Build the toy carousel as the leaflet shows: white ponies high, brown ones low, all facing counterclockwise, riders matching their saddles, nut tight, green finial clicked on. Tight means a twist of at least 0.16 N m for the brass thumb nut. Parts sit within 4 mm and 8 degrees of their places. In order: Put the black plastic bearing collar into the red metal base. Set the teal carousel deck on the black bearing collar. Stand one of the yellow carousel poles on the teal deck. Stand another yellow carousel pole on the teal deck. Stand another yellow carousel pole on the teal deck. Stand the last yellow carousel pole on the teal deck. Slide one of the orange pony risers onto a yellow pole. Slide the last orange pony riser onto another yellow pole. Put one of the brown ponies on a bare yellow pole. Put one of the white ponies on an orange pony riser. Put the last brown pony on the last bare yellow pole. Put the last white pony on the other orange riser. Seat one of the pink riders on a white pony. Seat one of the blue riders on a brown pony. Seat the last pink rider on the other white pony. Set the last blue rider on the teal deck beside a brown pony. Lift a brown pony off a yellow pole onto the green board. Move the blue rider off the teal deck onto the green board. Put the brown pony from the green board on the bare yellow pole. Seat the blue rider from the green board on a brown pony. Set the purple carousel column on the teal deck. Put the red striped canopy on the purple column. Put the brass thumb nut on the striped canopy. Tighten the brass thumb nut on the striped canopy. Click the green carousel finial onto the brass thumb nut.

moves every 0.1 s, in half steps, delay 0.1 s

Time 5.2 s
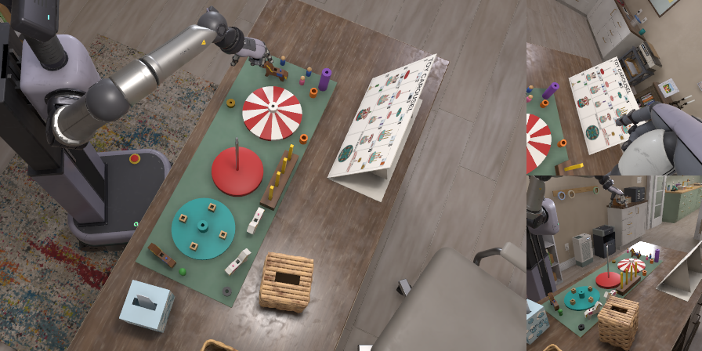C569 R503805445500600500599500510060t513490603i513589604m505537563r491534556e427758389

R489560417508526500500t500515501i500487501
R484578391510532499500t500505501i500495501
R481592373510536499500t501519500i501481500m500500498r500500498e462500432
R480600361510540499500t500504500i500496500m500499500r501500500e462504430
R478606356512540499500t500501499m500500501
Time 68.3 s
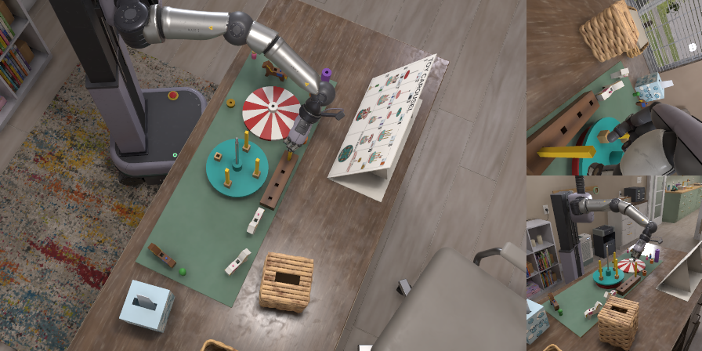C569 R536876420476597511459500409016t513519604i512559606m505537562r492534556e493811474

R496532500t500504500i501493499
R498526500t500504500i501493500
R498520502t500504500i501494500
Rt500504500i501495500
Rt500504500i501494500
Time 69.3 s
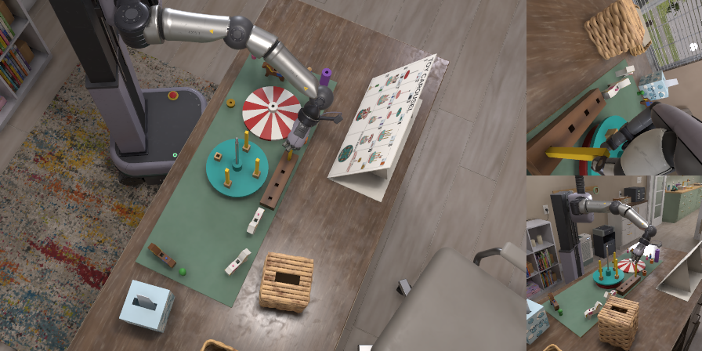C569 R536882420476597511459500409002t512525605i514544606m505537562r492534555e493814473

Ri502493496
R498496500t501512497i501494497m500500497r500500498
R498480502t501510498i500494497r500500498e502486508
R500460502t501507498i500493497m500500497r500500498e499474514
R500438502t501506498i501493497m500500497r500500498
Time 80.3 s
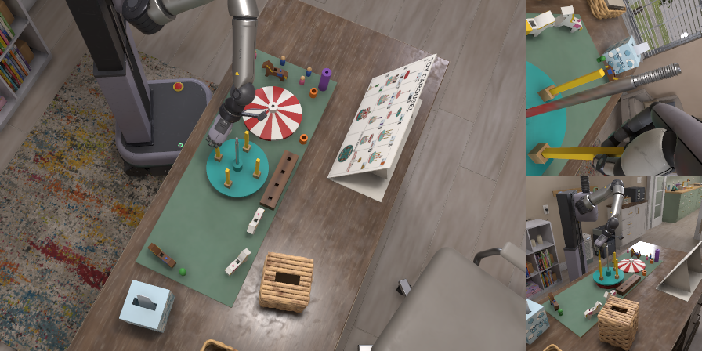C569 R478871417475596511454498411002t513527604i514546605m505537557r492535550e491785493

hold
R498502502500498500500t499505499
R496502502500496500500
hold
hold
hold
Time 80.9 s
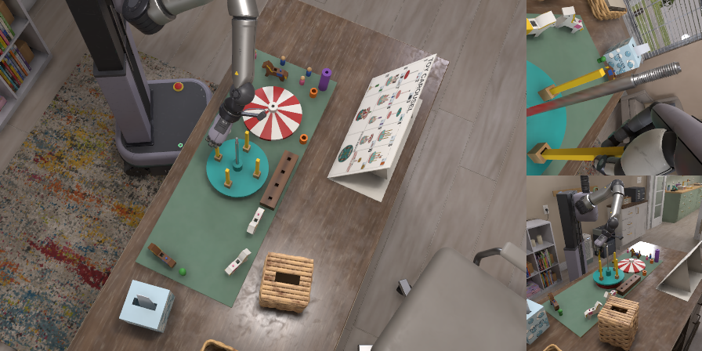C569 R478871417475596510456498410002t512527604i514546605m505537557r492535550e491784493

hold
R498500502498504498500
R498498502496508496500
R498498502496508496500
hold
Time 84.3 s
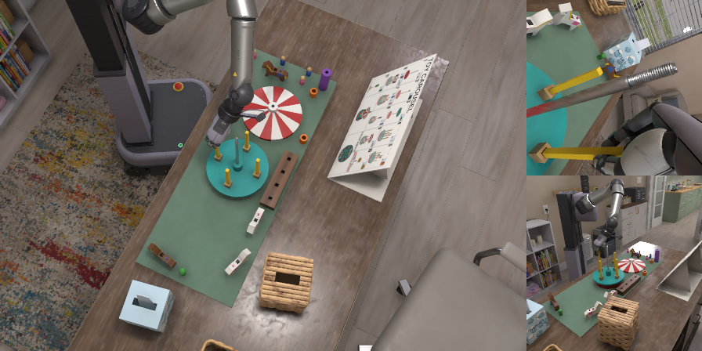C569 R477871417477597512452500412002t513527604i514546605m505537557r492535550e491783492

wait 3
R500502500
R500504500
R498508500
R498510502
R498510502t500505498i501496499
hold
hold
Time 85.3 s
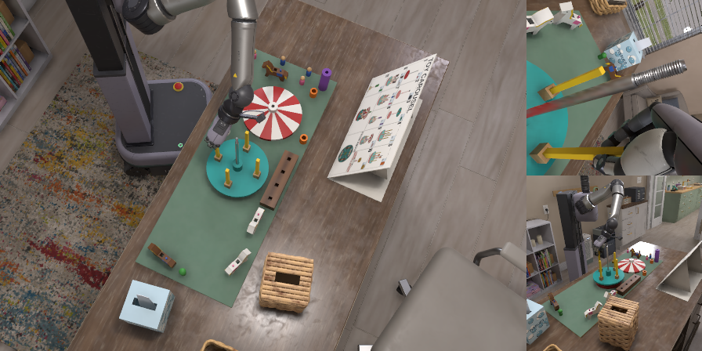C569 R477872416477597512452500412002t513527604i514546605m505537557r492535550e491784491

R500502502
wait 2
R500504502
R500508502
R500512502
R498516502
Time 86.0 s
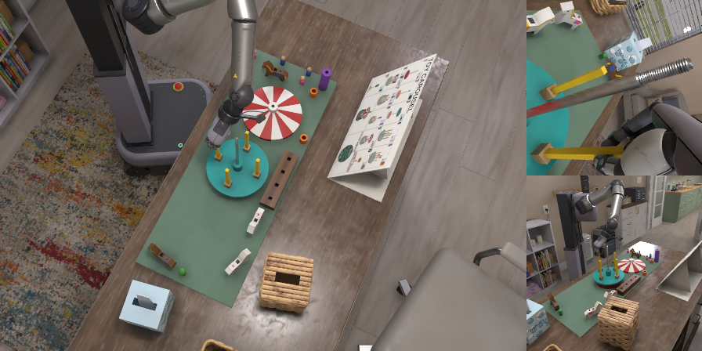C569 R477872417477597512452500412002t513527604i514546606m505537557r492535550e492785491

R498516502
R498518502
R500516502
R500516502
R500514502
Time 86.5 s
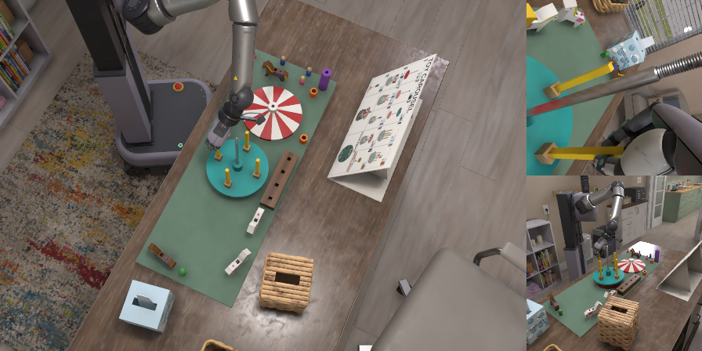C569 R477875417477597512452500412002t513527604i514546606m505537557r492535550e492786490

hold
hold
hold
hold
hold
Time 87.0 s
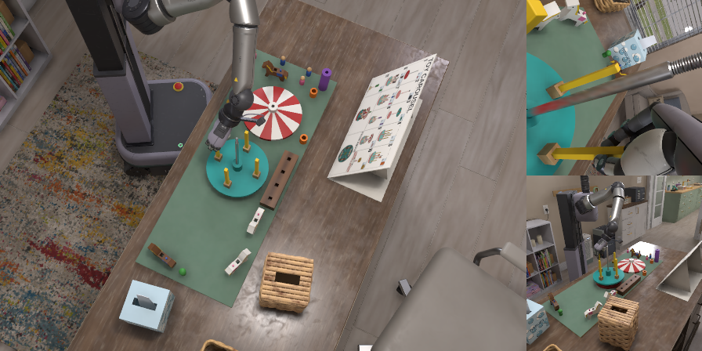C569 R478877417478597512452500412002t513527604i514546606m505537556r492535550e493787490

hold
Rt500502499i500498499
R498500502t500501500i500499500
R498498502t500499500i500502500
R498492502t500497500i500503500
R500472502t500496500i500504500
R500444502t500492500i499511500m500500501r500500501
R500406502t500484501i499518500m500500502r500499503
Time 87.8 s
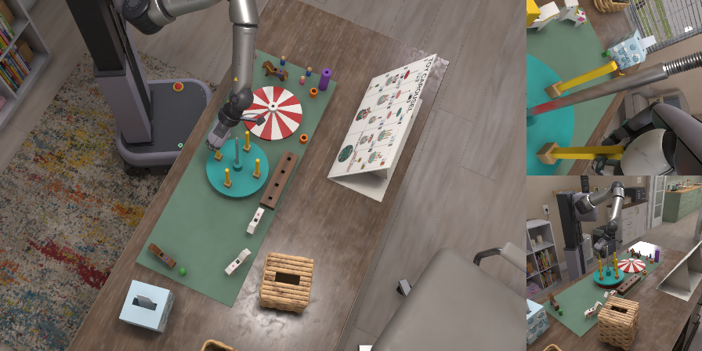C569 R477876417477597512452500412006t512525604i514549606m505537557r492535550e492787490

R502374500498496498500t500485500i499518499m500501503r500499504
R514352497495488490500t500491500m500501503r500499504
R535344492491478479500m500500504r500500503
R569362482488468471500i500502500
R602392472486462465500
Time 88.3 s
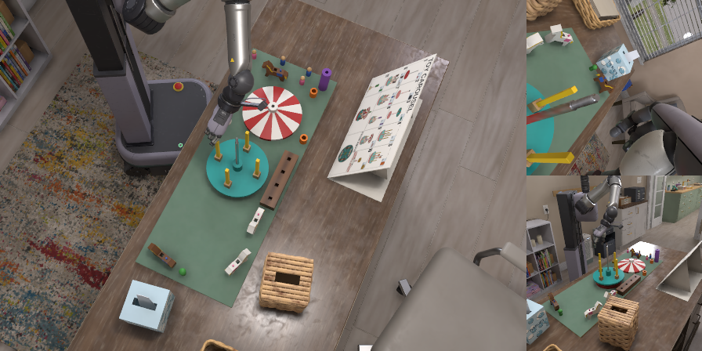C569 R480853416481598509457500410031t512509604i513569605m505537560r492534554e484773497

R634436466486458461500
R654472467488458459500
R665496484490458457500
R668510508493458455500
R660514545497458456500
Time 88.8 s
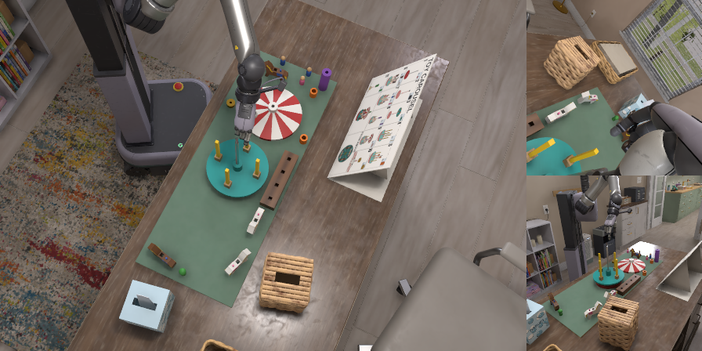C569 R505839410505600499482500402032t512509604i513570605m505537562r492534555e477765495

R648518579499458454500
R632524606501458454500
R617538621503456454500
R597568618507456456500
R580602605508458458500
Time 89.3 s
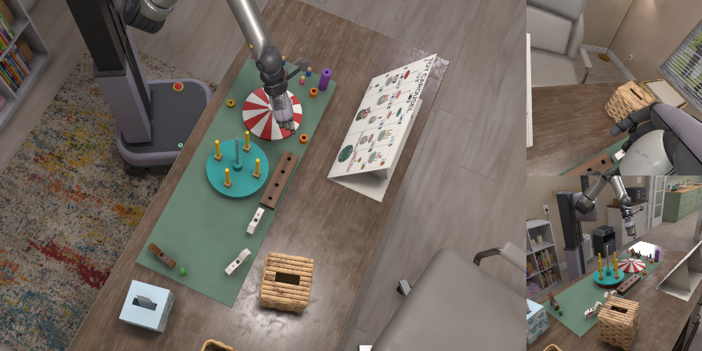C569 R535842423534594504510500401032t512509604i513570605m505537562r492534555e475763493

R557636580510464463500
R537660554510470469500e538564370
R518674531509480479500e553592387
R507680516
R500676508
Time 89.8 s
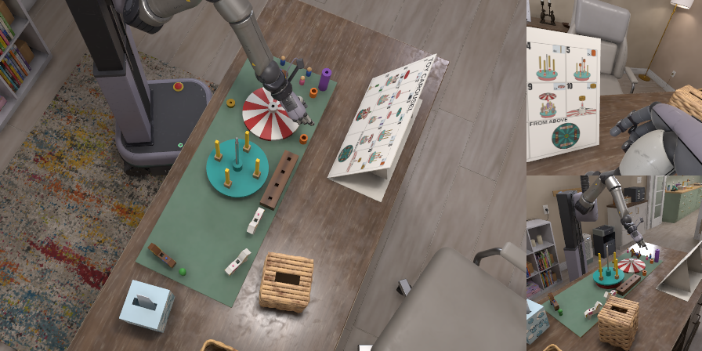C569 R547866438551584518534500406032t512509604i513570605m505537562r492534555e481771474

R496670506
R494652502500500498500
R494628502
R496586500
hold
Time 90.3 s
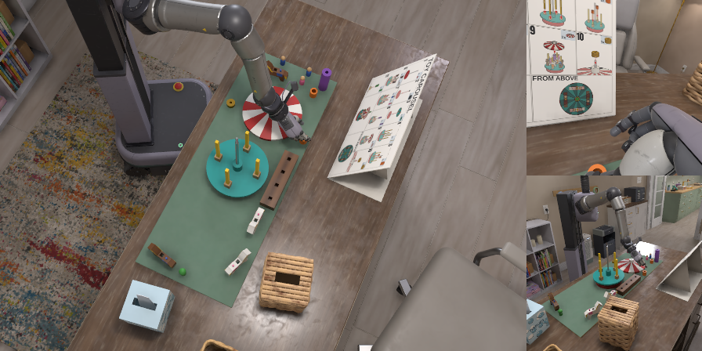C569 R548897439553582521536500407032t512509604i513570605m505537562r492534555e492796466

R498518502
hold
hold
hold
R500512502t500505500i500496500
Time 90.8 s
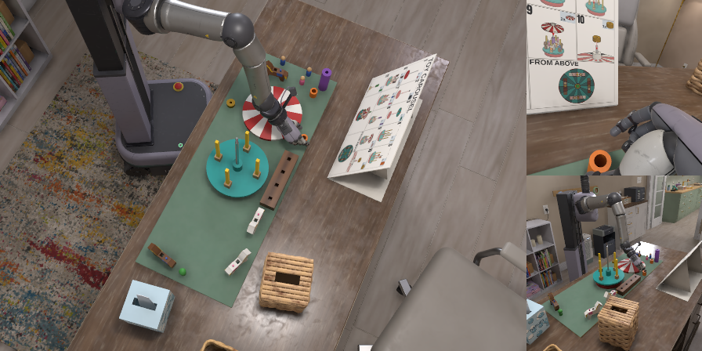C569 R547903439554582521536500407032t512509604i513570605m505537562r492534555e493801465

R500522502t500506500i500495500
R500532504i500495500
R500532502t500504500i500495500
R500528502t500504500i500495500
R500520502i500495500
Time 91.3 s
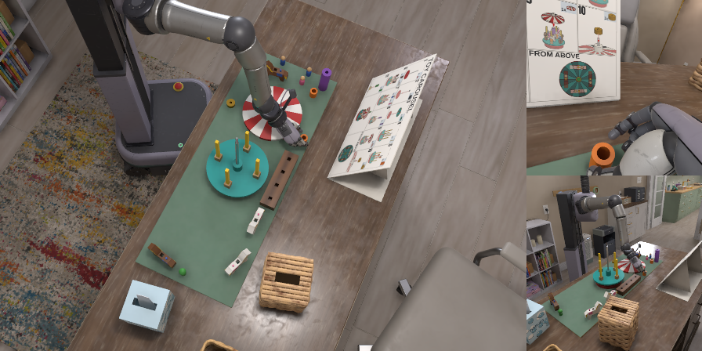C569 R548907439553582521536500407022t512515604i513563605m505537562r492534555e493804465

Rt500504500i500496500
Rt500504500i500496500
Rt500504500i500496500
Rt500504500i500496500
Rt500504500i500496500
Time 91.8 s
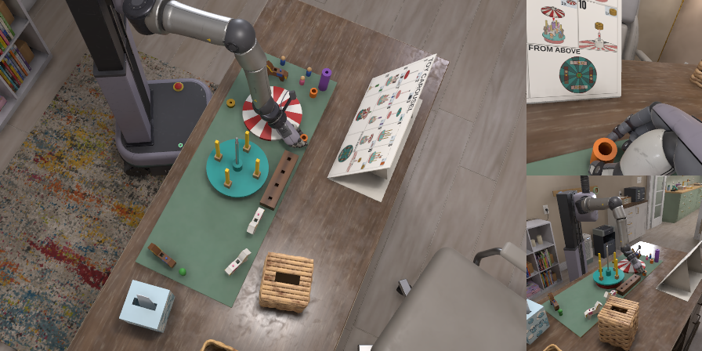C569 R548909439554582521535500407014t513520604i513557605m506537562r492534555e494807465

Rt500502499i500497499
Rt501506498i501493498m500500498r500500499
Rt501510497i502490497m500500497r500500497
R498498500t501511497
R496476502500502500500i501490498m500500497
R488450505500508500500t501510498r500500498
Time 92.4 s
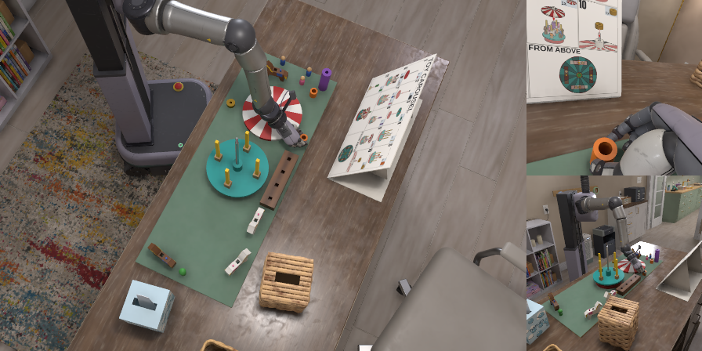C569 R548909439553582521536500407012t513522604i514556605m506537560r492534553e494807465

R467428516500526500500i501490497m500500497r500500498
R438418524500546500500r500500498e496402576
R412416535500566500500
R389418540498576500500m500500498r500500498
R377422541498582500500
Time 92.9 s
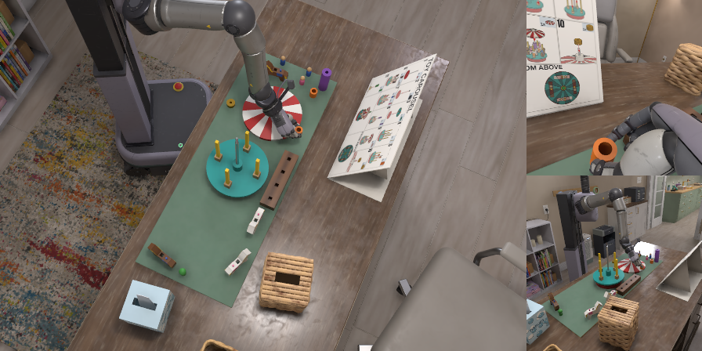C569 R541897442556582511517501401012t513522604i513555605m506537556r492534550e493793474

R370426538498584500500
R366426528498584500500m500500498r500501498
R367426514498584500500
R370426494500584500500
R377426475500584500500
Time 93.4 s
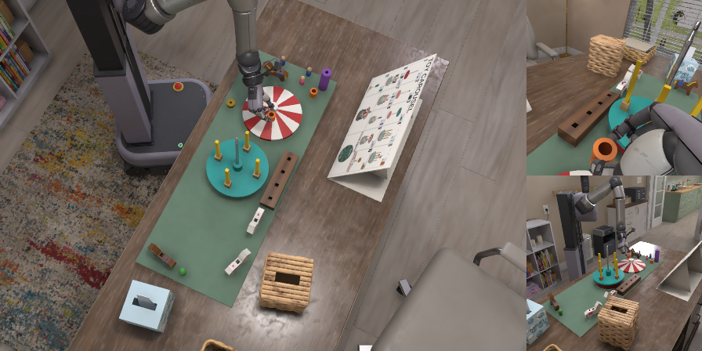C569 R517882447554581479463500407012t513522604i513555605m506537554r492535547e488778493

R387426453500584502500m500501499r499501500
R394428436500584502500
R402432422502586502500
R409436412502586500500
R417446409502584500500
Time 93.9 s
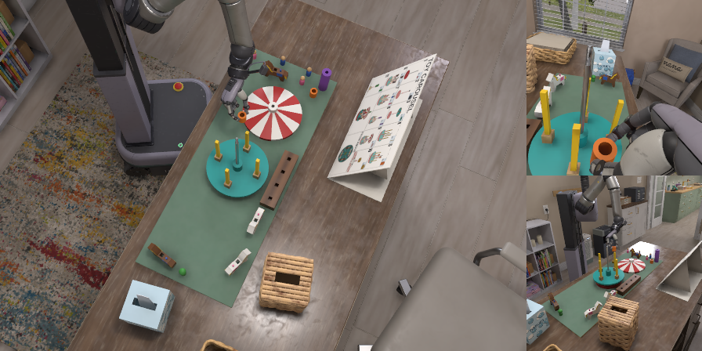C569 R494866437535581453420500440012t513522604i513555605m506538552r491536547e477765486

R425460411502580500500
R440490426500566502500
R455516445500548502500
R472524466498528502500
hold
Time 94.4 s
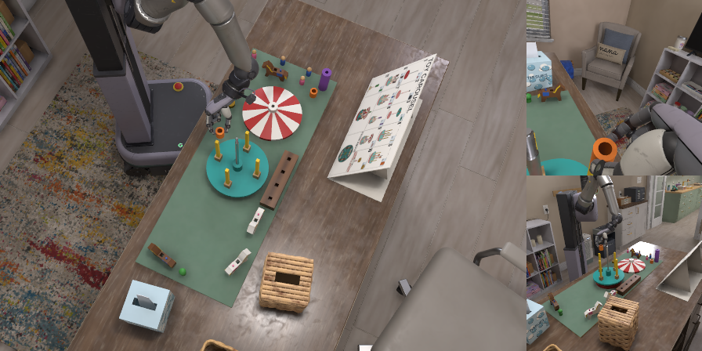C569 R480860420508582444401501486012t513522604i513555605m506538552r491536547e470763469

R494508496
hold
hold
hold
hold
hold
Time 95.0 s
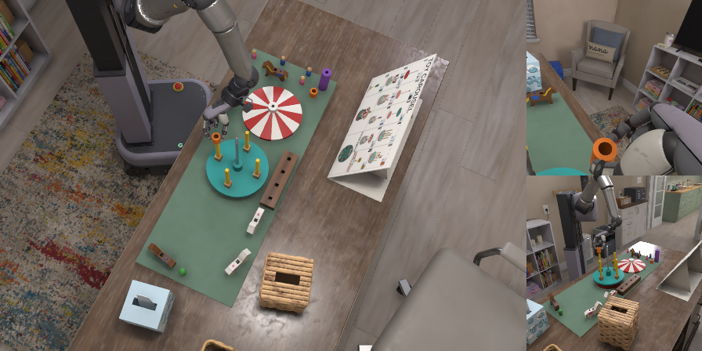C569 R478862418505582443400500492012t513522604i513555605m506538552r491536547e471765467

hold
R502502502
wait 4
R496502502502500498500
R496502502502500496500
R494504502
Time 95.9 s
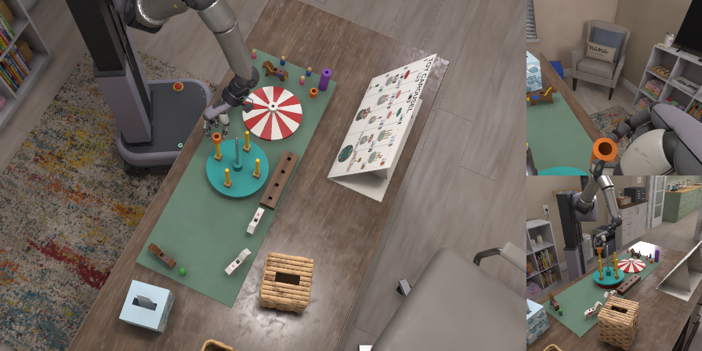C569 R478862418505582443400500492012t513522604i513555605m506538552r491536547e471765467

R494506502502500496500
R494510502
R496512502
R498514502
R500514502
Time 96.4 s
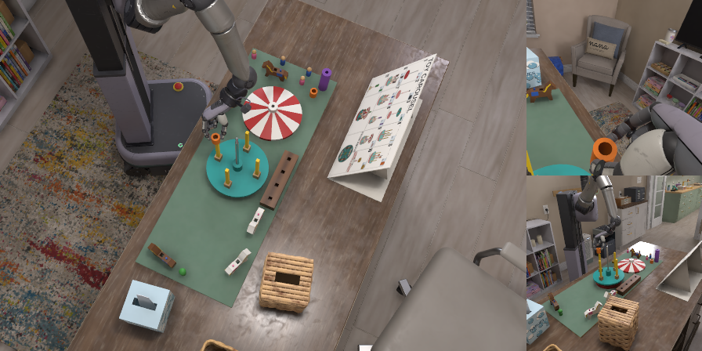C569 R477863418507583444400503492012t513522604i513555605m506538552r491536547e470765466

R500518502
R500522502
R500528502t502511498
R500534502
R500542502
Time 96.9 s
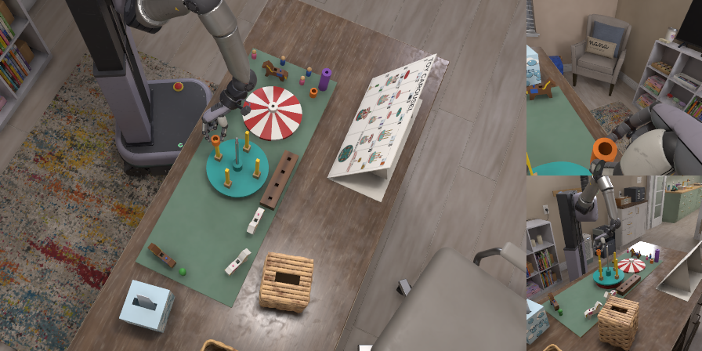C569 R477867418507583444400503492012t513522604i513555605m506538552r491536547e473767465

R500550502
R500560502
R500566502
R500568504
R502566502
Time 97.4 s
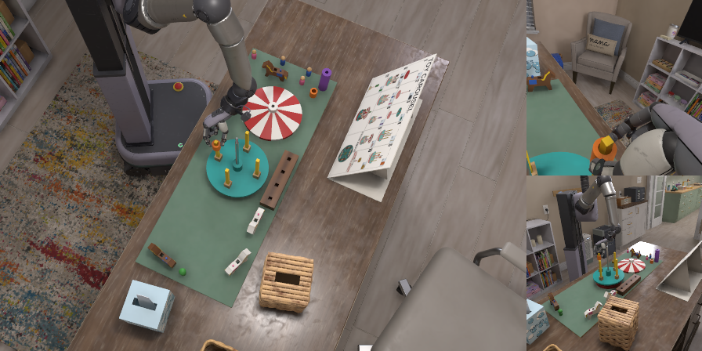C569 R477877418506583444400502492012t513522604i513556605m506538552r491536547e479774464

R500560504
R500554502
R500546502
R500538502
R500530502
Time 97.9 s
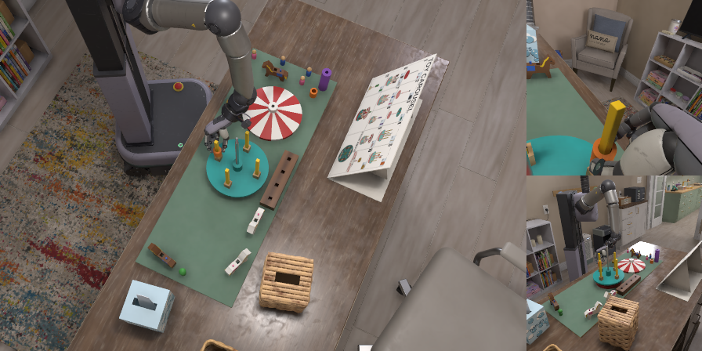C569 R478888418506583444400502492012t513522604i513556605m506538552r491536547e485784462

R500522502
R500514502
R498508502
R498504502500500498500
hold
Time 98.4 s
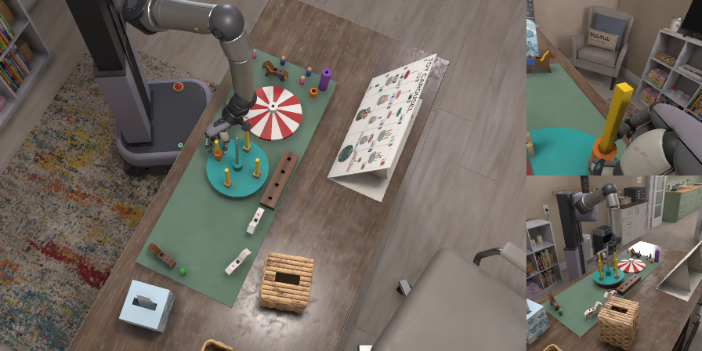C569 R478892418507583444400503492012t513522604i513556605m506538552r491536547e486787461

hold
hold
R500500502t501508498i501493498
Rt500503499i500498499
R500498502t500499500i500501500
R500494504t500498500i500502500
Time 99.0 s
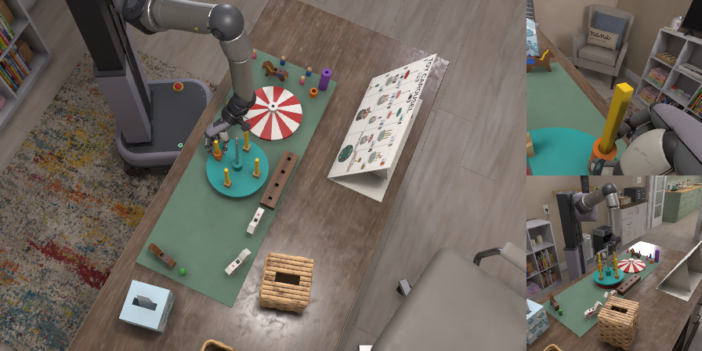C569 R478892418507583444400503492013t513522604i513556605m506538552r491536547e486787461

R497476518t500497500i500503500
R498456534500498500500t500496500i500504500e484448529
R507438549500492500500t500489500i500511500m500499504r500499504
R525432560500484502500m500498506r501498505
R548448565498464502500m500499507r501498506
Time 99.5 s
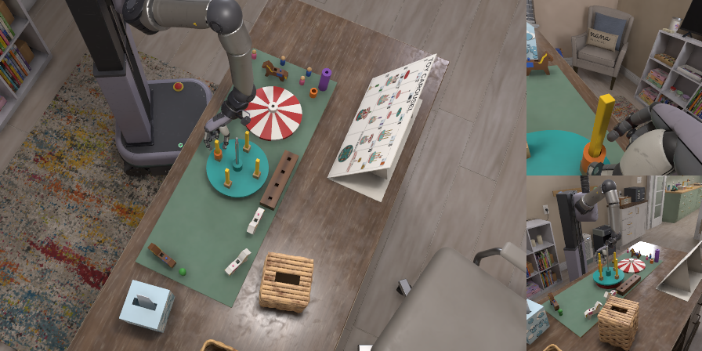C569 R478886422508583444400504491021t513517605i513562605m506538553r491536548e485782465

R570472568498444502500m500500506r500499504
R586496571498428502500t499499500i499501500r500500503
R592510572500422502500r500500502
R594518574500418500500m500500501
R594522572500418500500
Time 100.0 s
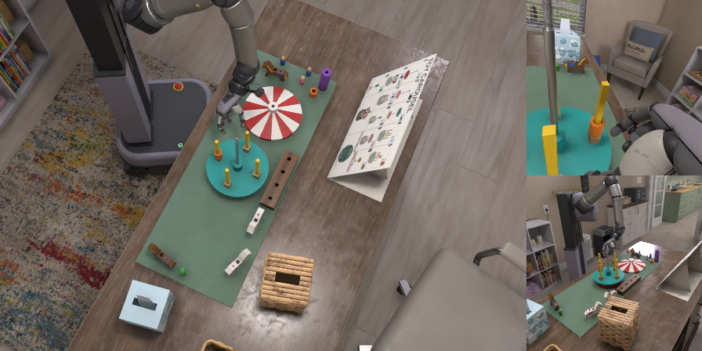C569 R492880435526582449410502457031t513509604i513570605m506537561r492534555e486776480

R594522572500418500500
R594524572500418500500
R594524572500418500500
R594526570500418500500
R596524570500416500500
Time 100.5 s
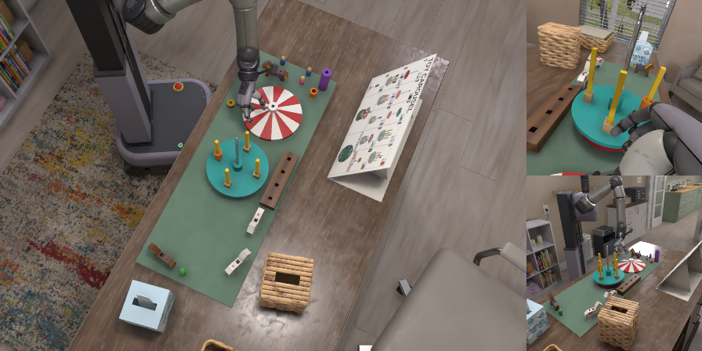C569 R511884449548582470446502416031t512509604i512570605m506537562r492534555e489780496

R596526570498416500500
R596524570500416500500
R598524570500418498500
R598524568500418498500
R598526566500418498500
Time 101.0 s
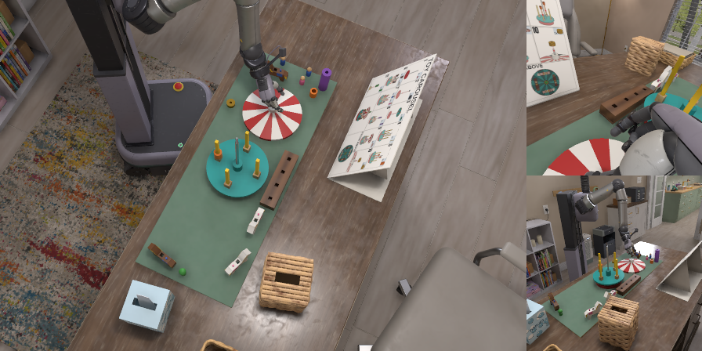C569 R530889463556583500499501400031t512509604i512570605m506537562r492534555e491785500

R598528566498416498500
R594532564498416498500
R589534557500416498500
R579538551500420498500
R562546536500434498500
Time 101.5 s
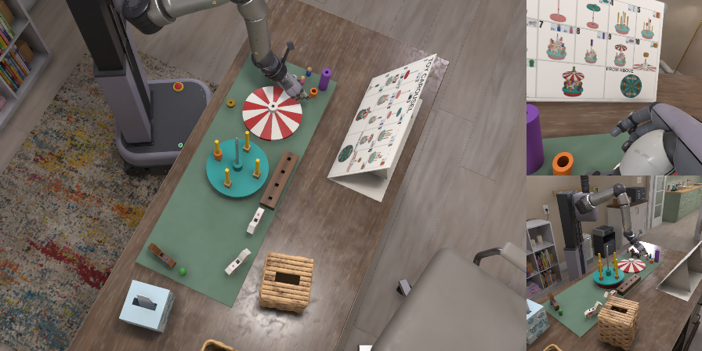C569 R549895478548582530552501415031t512509604i512570605m506537562r492534555e494791491

R545550525500450498500
R525540514500470498500
R512524505
hold
hold
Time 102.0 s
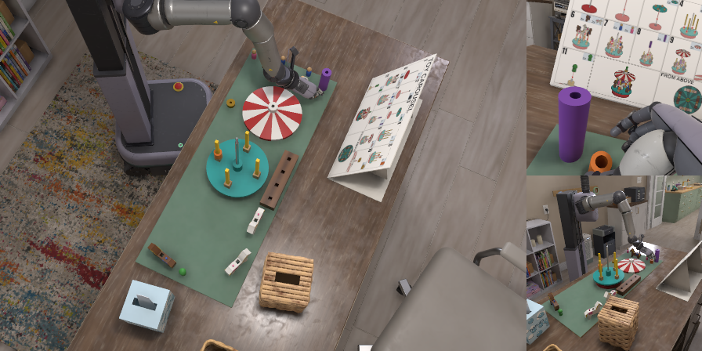C569 R558903483536582544577500436031t512509604i512570605m506537562r492534555e497801481

hold
hold
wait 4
R496512502t500505500i500495500
R496522502e504510508
R496532502t500505500i500495500
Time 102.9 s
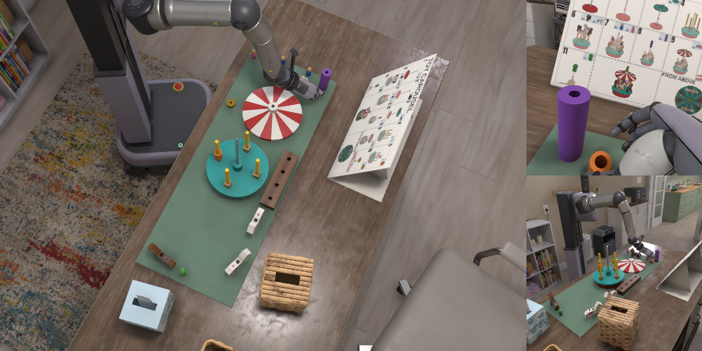C569 R558903483536582544577500437030t512510605i512569605m506537562r492534555e497801480

R500532502t500504500i500495500
R500528502t500504500i500496500
R500520502t500504500i500496500
Rt500504500i500496500
R498506502t500504500i500496500
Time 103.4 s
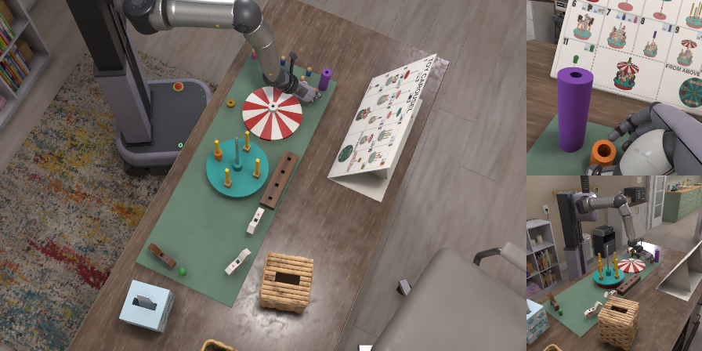C569 R557909483536582544577500437020t513517605i512561605m506537562r492534555e498806481

Rt500504500i500496500
Rt500505500i500496500
Rt500505500i500496500
Rt500501500i500499500
Rt500505499i501495499r500500499
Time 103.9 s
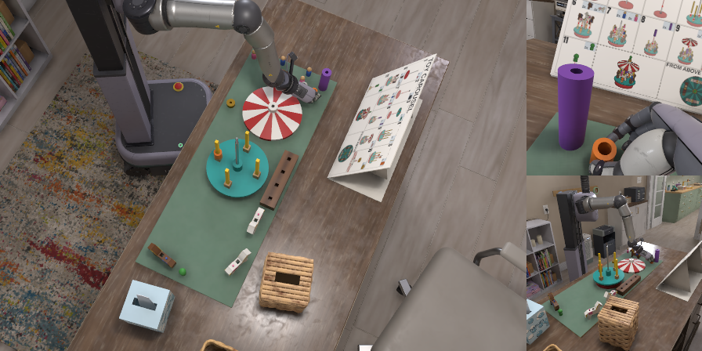C569 R557909483536582544577500437013t513521605i512557605m506537562r492534555e498807481

Rt501509497i502491497m500500497r500500497
Rt501511497i502489497
Rt501512497i502489497
Rm500500497r500500498
Rr500500498
Rm500500497r500500498
hold
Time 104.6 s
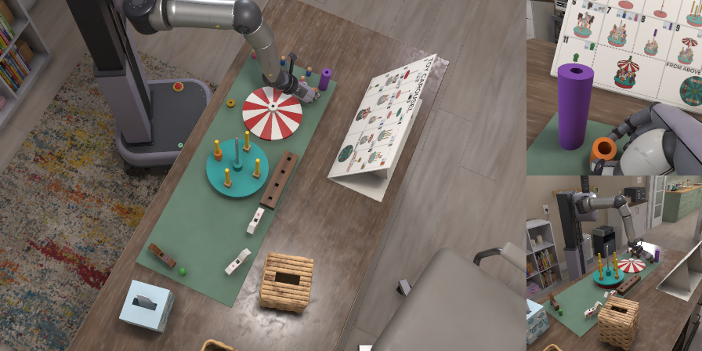C569 R557909483536582544577500437011t513523604i514556605m506537557r492534551e498807481

Rm500500498r500500498
hold
Rm500500498r500501498
R498498500
R498478498500502500500
R494454494500506500500m500501499r500501499
R485438481500522500500
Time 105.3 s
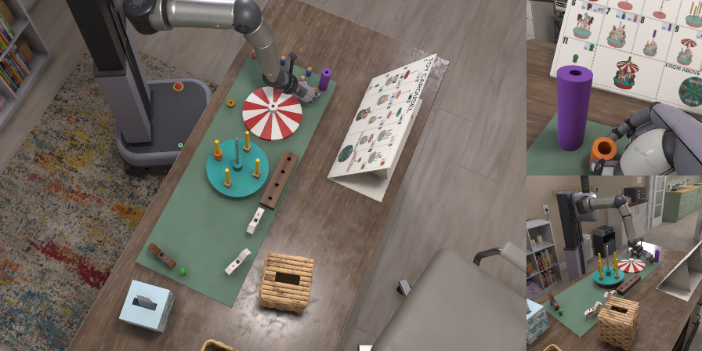C569 R557908483536582544577500436011t513523604i514556605m506537554r492535548e498806481

R472432466500542500500
R459432447500560500500
R450432433498570500500
R445436421498576500500
R441438414498578500500
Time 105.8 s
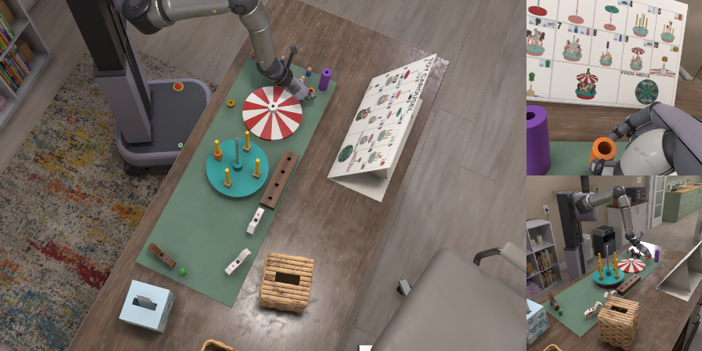C569 R552895474548582531554500416012t513523604i514556605m506538553r492535547e495793486

R439442414500580498500
R439444414500580498500e472452568
R439446412498580500500
R439446412498580500500
R441444412498580500500e475472553
